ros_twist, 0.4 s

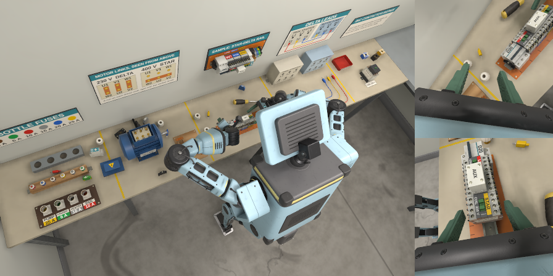R 479 -143 83, 0 70 -71, 100 1 0, 75. L 456 105 212, 65 -24 -72, -74 -43 -52, 55. Base. Camera -41 650 1560, 30 -29 -91, -43 -89 14

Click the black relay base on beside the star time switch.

right_twist: {linear: {x: 0.000, y: -0.077, z: 0.089}, angular: {x: -0.02, y: -0.05, z: 0.02}}
right_gripper: {position: 0.075}
left_twist: {linear: {x: 0.000, y: 0.000, z: 0.000}, angular: {x: 0.00, y: 0.00, z: 0.00}}
left_gripper: {position: 0.055}
cmd_vel: {linear: {x: 0.000, y: 0.000}, angular: {z: 0.000}}
